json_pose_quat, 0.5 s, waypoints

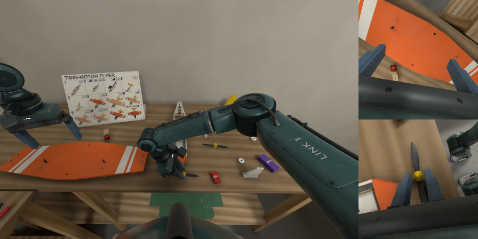R 375 -11 23, -5 -52 -86, -99 12 -1, 25. L 391 399 195, 1 -1 -100, -31 95 -1, 110. Base. Head 0 38. Camera 116 0 495, 79 0 -62, 0 -100 0
{"right": {"position": [0.375, -0.011, 0.023], "rotation": [0.197, 0.638, -0.721, 0.183], "gripper": 0.025}, "left": {"position": [0.391, 0.399, 0.195], "rotation": [0.003, -0.157, 0.988, -0.003], "gripper": 0.110}, "base": [0.000, 0.000, 0.000], "head": [0.000, 0.663]}

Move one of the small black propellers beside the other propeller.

{"right": {"position": [0.376, -0.010, 0.018], "rotation": [0.197, 0.638, -0.722, 0.182], "gripper": 0.000}, "left": {"position": [0.391, 0.399, 0.194]}}
